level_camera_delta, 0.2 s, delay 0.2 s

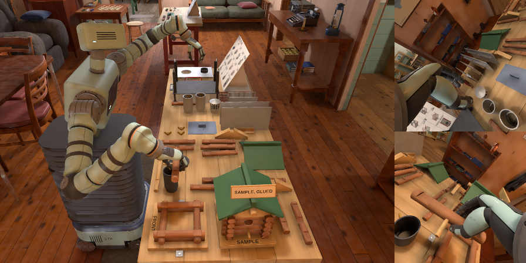R -77 638 689, 3 98 20, 100 -4 2, 19, tips 12 24 104, 18 56 105, 3 56 105. L -9 505 1373, 0 100 0, -97 0 25, 33, tips 13 -17 105, 18 -62 105, 4 -62 105. Base. Camera 836, 0 58 82, 100 0 0

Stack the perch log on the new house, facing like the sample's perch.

R465541400499500502485t501516495i500490497m500494498 L500501500500500500501t500501499i500500500m500500500 B500500500
